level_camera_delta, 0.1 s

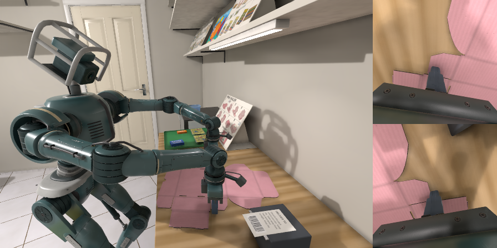R 76 487 532, 0 100 1, -12 1 -99, 0. L 114 485 862, 0 100 1, -10 1 -99, 0. Base. Camera 500, -1 30 95, 100 5 0

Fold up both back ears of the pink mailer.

R501485507501500500501 L500506500500500500501 B500500500
